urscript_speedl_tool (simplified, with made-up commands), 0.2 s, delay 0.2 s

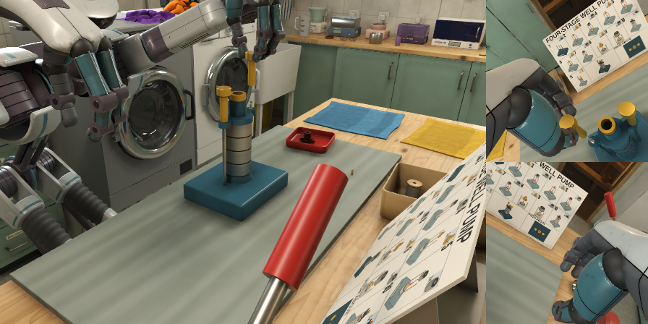R -201 175 484, 1 100 0, 81 -1 -58, 49, tips 21 23 153, 34 92 154, 9 93 155. L 19 147 826, 0 100 -1, -82 1 57, 17, tips 22 -40 153, 34 -78 154, 9 -77 154. Camera 1374, 1 44 90, 100 -1 0

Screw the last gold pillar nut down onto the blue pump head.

right: speedl(in_tool([0.001, 0.000, 0.000, 0.00, 0.00, 0.00]), a=5)
right: rq_move(149)
right: set_thumb([0.000, 0.000, 0.000])
right: set_index([0.000, 0.000, 0.000])
right: set_middle([0.000, 0.000, 0.000])
left: speedl(in_tool([-0.001, 0.000, 0.000, 0.00, 0.00, 0.00]), a=5)
left: rq_move(250)
left: set_thumb([0.000, 0.000, 0.000])
left: set_index([0.000, 0.000, 0.000])
left: set_middle([0.000, 0.000, 0.000])
